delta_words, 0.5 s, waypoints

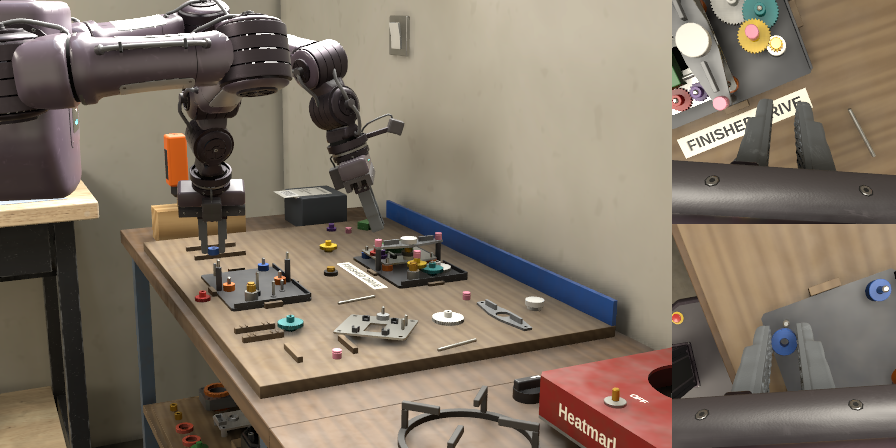R -217 404 1511, -5 94 34, 99 1 14, 18. L 67 361 1492, 34 94 -2, -7 0 -100, 16. Base. Camera 487, 0 24 97, 100 1 0

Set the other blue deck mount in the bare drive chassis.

R down 12 near 1 tipaway 0 close 18 L near 1 B500500500
